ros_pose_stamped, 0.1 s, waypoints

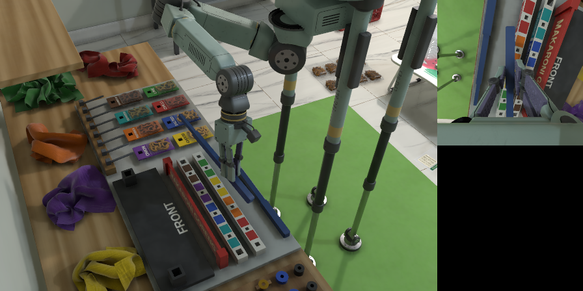R 531 256 875, 12 25 -96, 94 27 19, 17. Base. Camera 915 1002 1742, -31 -67 -68, -91 42 0
pose: {position: {x: 0.5306, y: 0.2555, z: 0.8753}, orientation: {x: -0.588, y: -0.796, z: -0.139, w: 0.026}}
gripper: {position: 0.0175}
base: {forward: 0.0000, left: 0.0000, turn_left: 0.000}

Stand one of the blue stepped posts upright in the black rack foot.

pose: {position: {x: 0.5537, y: 0.2339, z: 0.8953}, orientation: {x: -0.526, y: -0.839, z: -0.124, w: -0.055}}
gripper: {position: 0.0004}
base: {forward: 0.0005, left: -0.0006, turn_left: 0.000}
